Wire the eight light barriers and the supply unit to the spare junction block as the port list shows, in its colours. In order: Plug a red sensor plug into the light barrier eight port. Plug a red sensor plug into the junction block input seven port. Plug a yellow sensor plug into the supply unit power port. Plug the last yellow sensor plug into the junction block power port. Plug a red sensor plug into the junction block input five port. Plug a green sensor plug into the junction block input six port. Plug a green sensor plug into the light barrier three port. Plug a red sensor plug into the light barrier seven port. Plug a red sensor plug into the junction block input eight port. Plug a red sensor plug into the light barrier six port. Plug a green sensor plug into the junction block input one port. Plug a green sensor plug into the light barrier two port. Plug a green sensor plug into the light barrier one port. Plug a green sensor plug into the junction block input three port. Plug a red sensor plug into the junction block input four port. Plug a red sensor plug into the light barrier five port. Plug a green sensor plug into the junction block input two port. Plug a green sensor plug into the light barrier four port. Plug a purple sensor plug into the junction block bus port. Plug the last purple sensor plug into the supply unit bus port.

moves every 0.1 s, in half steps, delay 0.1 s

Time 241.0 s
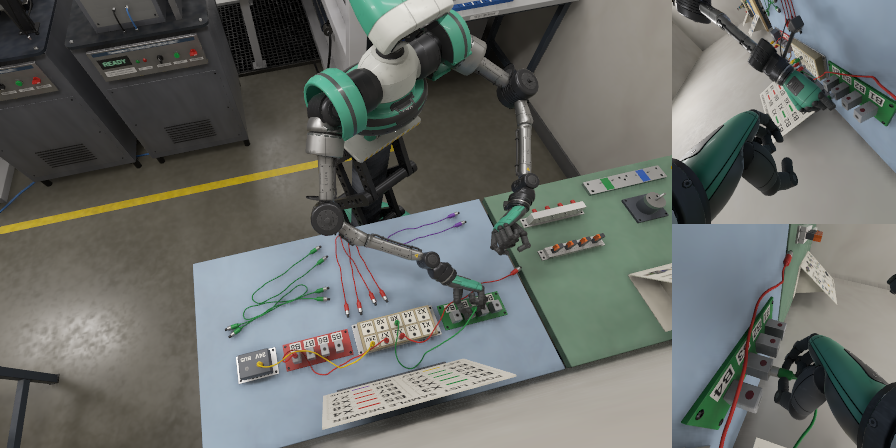C563 R597778318523546414597497524005t516533607i519559609m506546561r490543555l478542550e486726374 L621742350524517404597500524015t517474606i518433607m506457574r490460566l479461560e639711482

R499502501t499498499i500502499
R499500501t499495501i499507499m500499503r500499502l500499501
R499490501t500491501i498510499m500498507r500499504l500499503
R499476501t501495500i499507500m500498508r500498507l501498506
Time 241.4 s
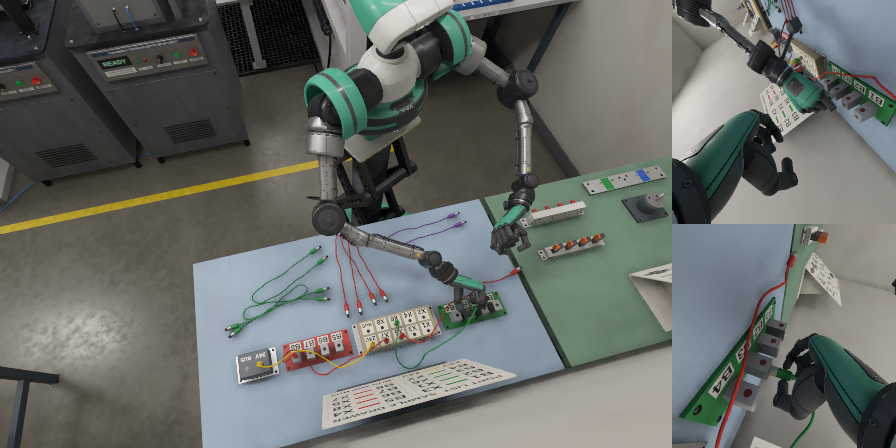C563 R597777318521547414597500524013t516527607i518566608m506545565r490542557l477541551e486725372 L621742350524517404597500524015t517474606i518433607m506457574r490460566l479461560e639711482

R498458507504500502500t501499499i499502500m500499507r500500505l501499504
R496440517510500502500t501502499i500499500m500500506r500500502l501498504
R491426538517500504500r500500502l501499503
R485424559522500507500
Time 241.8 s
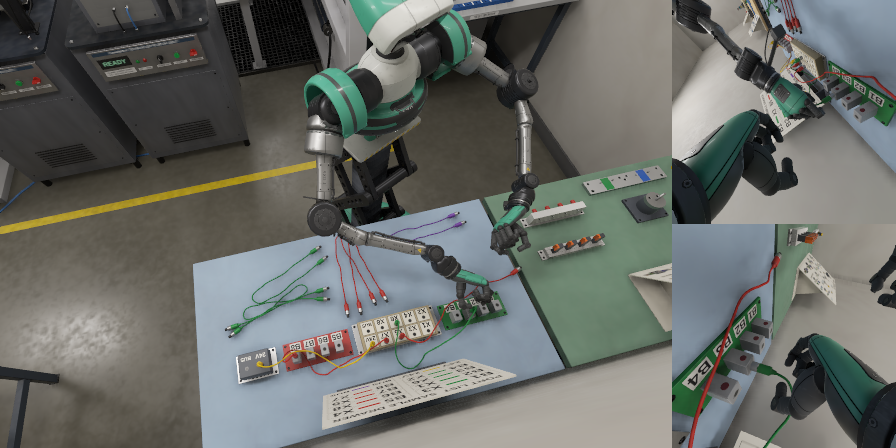C563 R596766322521552417597499524014t517526606i517568608m506544573r490542562l479539557e482717367 L621742350524517404597500524015t517474606i518433607m506457574r490460566l479461560e639711482

R480434580525500507500m500500501r500500502
R480450588525500507500r500500502l500500502e474460486
R483470574521500505500
R489482550514500504500
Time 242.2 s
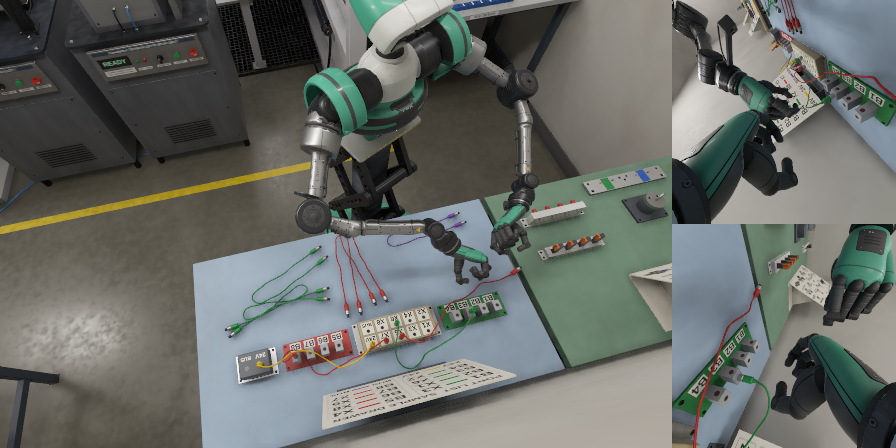C563 R592756338518565427597500524014t517526606i517568608m506544574r490541565l479539559e476708364 L621741350524517404597500524015t517474606i518433607m506457574r490460566l479461560e639711482

R493494525r500499501
hold
R500500500
R501500501
hold
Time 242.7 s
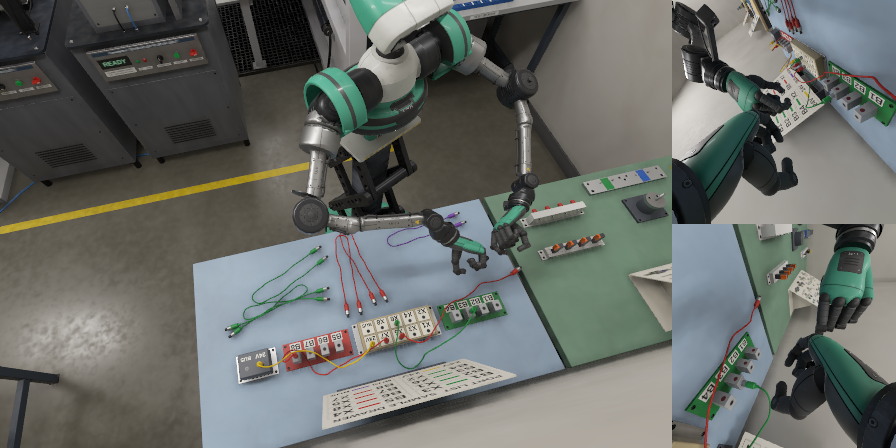C563 R591755341518568429597500524014t517526606i517568608m506544574r490540566l479539560e476708364 L621742350524517404597500524015t517474606i518433607m506457574r490460566l479461560e639711482

B500506503
B500516508
R503500503501500501500 B500527515
R509498508 B499537520
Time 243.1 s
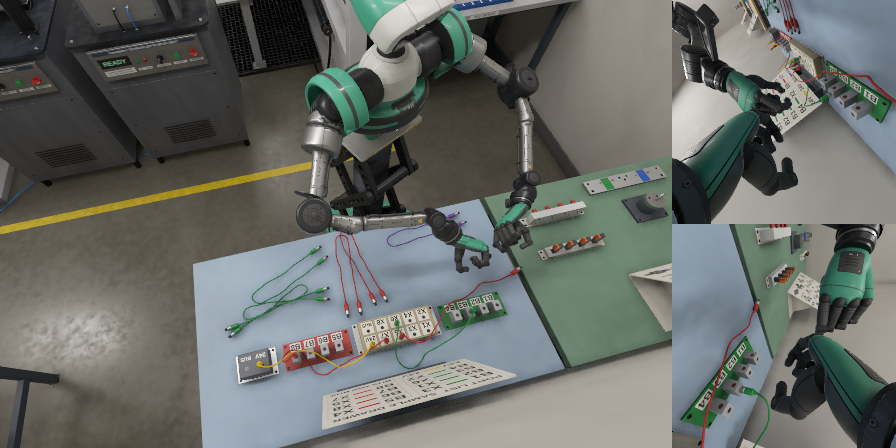C563 R597755345520568430596499526014t517526606i517568608m506544574r490540566l479539560e483708367 L627742355526517405596499526015t517474606i518433607m506457574r490460566l479461560e643711488

B498546525
B498552528
B498555530
B498557530
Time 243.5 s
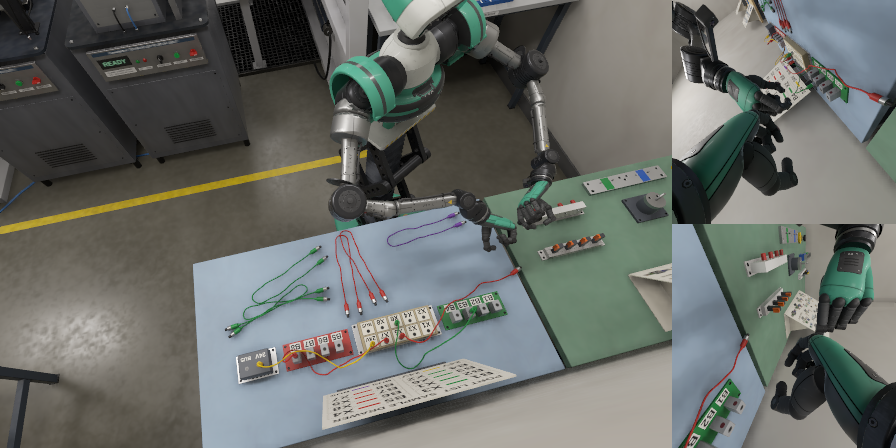C563 R623755366524568431594500534014t517526606i517568608m506544574r490540566l479539560e506708377 L652742378533517407594500534015t517474606i518433607m506457574r490460566l479461560e657711511

B498555530
B498551528
B498545525
B499537520
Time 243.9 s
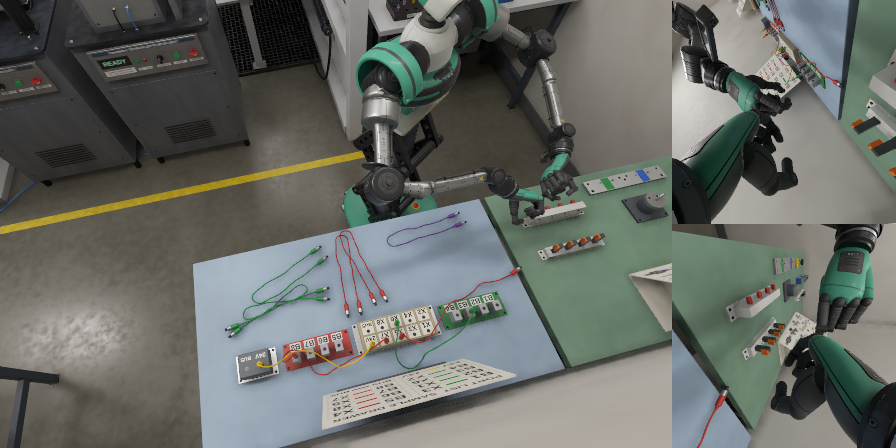C563 R647755388530568433591501541014t517526606i517568608m506544574r490540566l479539560e530708390 L675742403540517410591500541015t517474606i518433607m506457574r490460566l479461560e668711535

B500526514
B500515508
hold
hold
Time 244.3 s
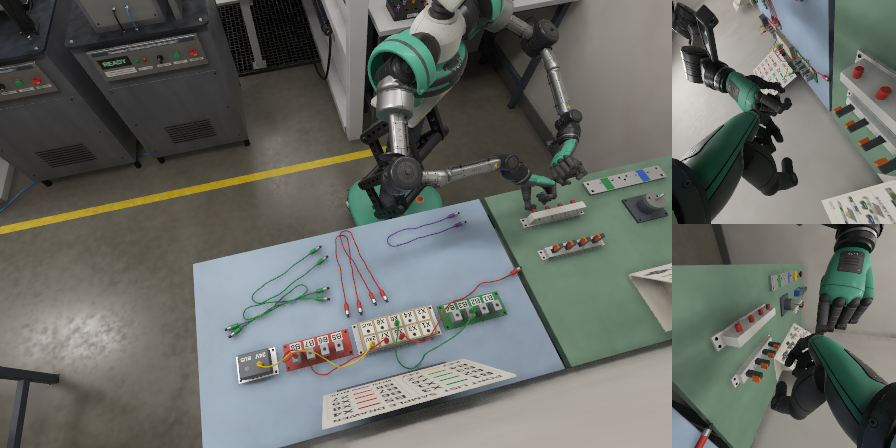C563 R655755396531568434590501544014t517526606i517568608m506544574r490540566l479539560e538708394 L682742412543517411590500544015t517474606i518433607m506457574r490460566l479461560e672711544

hold
hold
hold
hold
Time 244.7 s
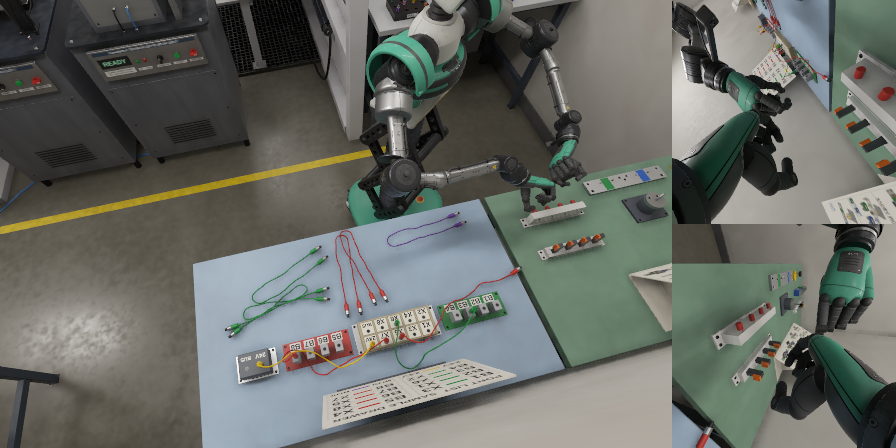C563 R654755396532568434590500544014t517526606i517568608m506544574r490540566l479539560e537708394 L682742411543517411590500544015t517474606i518433607m506457574r490460566l479461560e672711544

hold
hold
R495498491504506502500
R491498481511512503500t500498500i500502500
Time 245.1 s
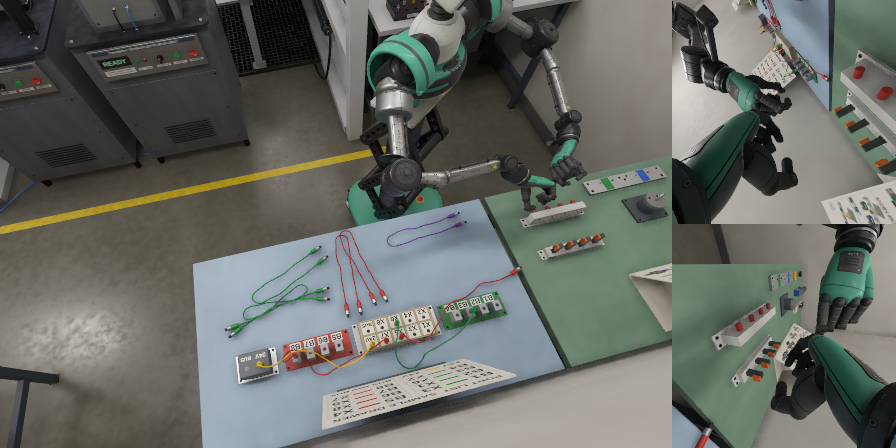C563 R654755395530569434591500542014t517526606i517568608m506544574r490540566l479539560e537708394 L682742411543517411590500544015t517474606i518433607m506457574r490460566l479461560e672711544

R485496465521522505500
R480496451529530509500
R474498438538538509500
R469502429545544508500
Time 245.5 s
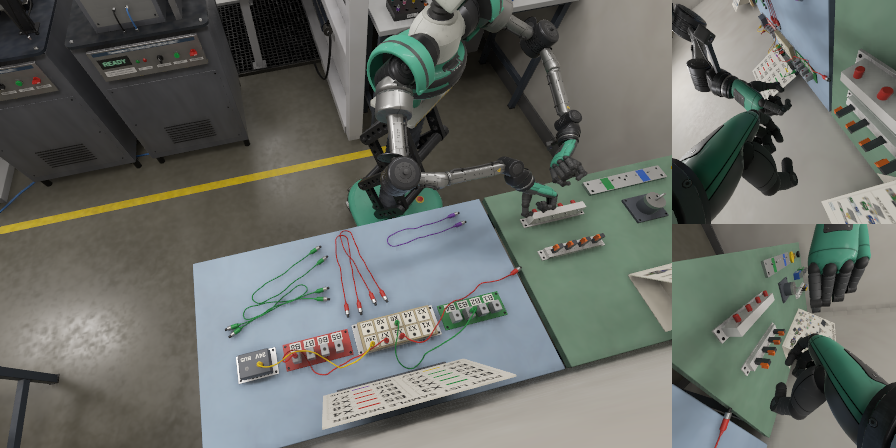C563 R650755386514582445597499523017t517525606i517569608m506544574r490540566l479539560e537705393 L682742411543517411590500544015t517474606i518433607m506457574r490460566l479461560e672711544

R466504423548546505500
R467506425547546501500
R467510427545546497500
R466514429544546495500
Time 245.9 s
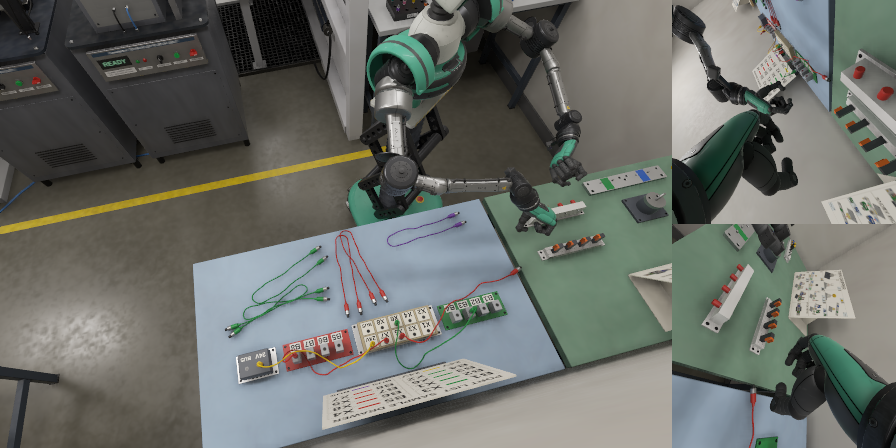C563 R642757372499596474599498489017t517525606i517569608m506544574r490540566l479539560e535704393 L682742411543517411590500544015t517474606i518433607m506457574r490460566l479461560e672711544

R467520427546546491500
R469528429545546487500
R470536433542546481500e489506502
R472542439541546480500
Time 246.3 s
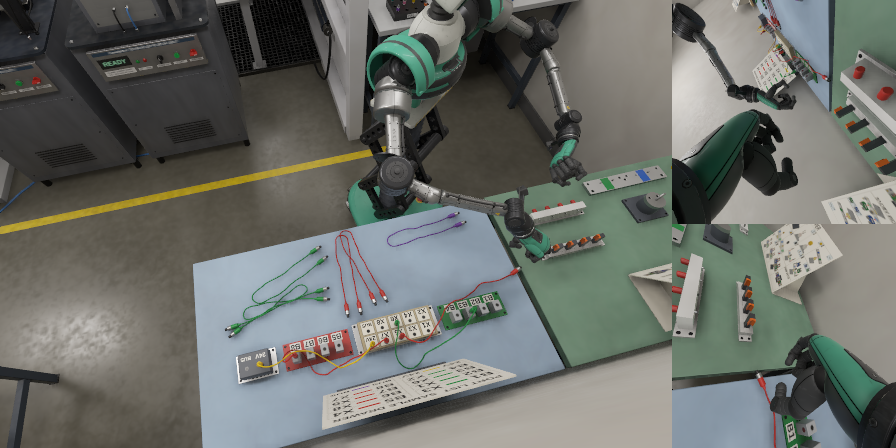C563 R636763358504600506590499457017t517525606i517569608m506544574r490540566l479539560e533705393 L682742411543517411590500544015t517474606i518433607m506457574r490460566l479461560e672711544

R476552449538546477500
R482560459535544474500
R487562471530542473500
R493558480525536475500
